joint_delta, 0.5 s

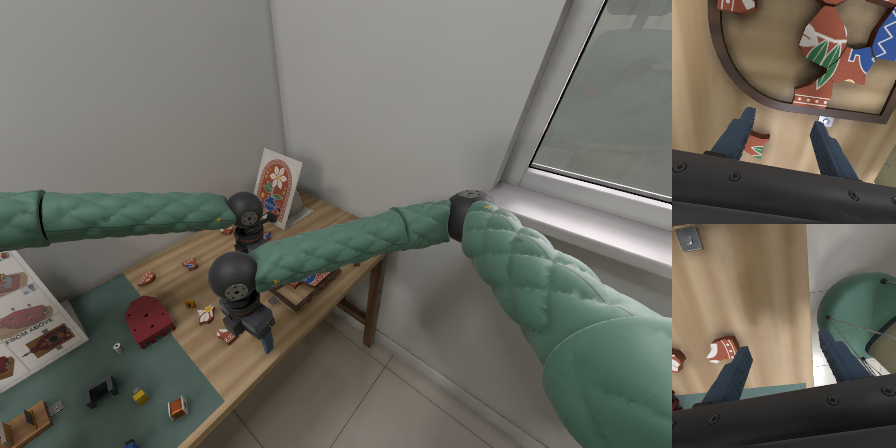R joints 76 19 -95 120 -107 89 145, 521 108 834, 0 0 -100, -69 -72 0, 75. L joints 90 38 -107 106 -96 73 15, 734 109 833, 1 0 -100, -81 -58 0, 63. Torso joints 655. Base. Camera 150 -14 1427, 78 -13 -61, -17 -99 0

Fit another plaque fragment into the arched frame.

R505427515384517493460500 L516610487474521492497500 T495 B500500499
